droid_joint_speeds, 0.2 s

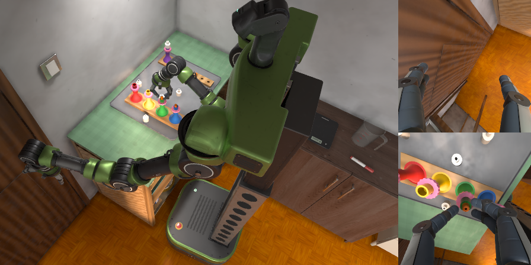R joints 10 -6 124 19 -82 154, 461 -253 162, 0 0 -100, -94 -33 0, 22, tips 0 -19 145, 12 20 146, -12 19 146. L joints 12 36 64 0 -111 0, 707 354 145, 47 10 -88, -86 -18 -48, 126, tips 0 75 145, 12 -74 147, -12 -74 147. Torso joints 718. Base. Camera 4 596 1325, 14 -53 -84, -92 -39 9

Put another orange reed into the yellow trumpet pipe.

[0.41, 0.06, 0.06, 0.23, -0.23, -0.30, 0.77, 0.000, 0.000, 0.000, 0.000, -0.013, 0.001, 0.000, -0.012, 0.000, 0.00, 0.00, 0.00, 0.00, 0.00, 0.00, 0.00, 0.000, 0.000, 0.000, 0.000, 0.000, 0.000, 0.000, 0.000, 0.000, 0.000, 0.000, 0.000, 0.00]
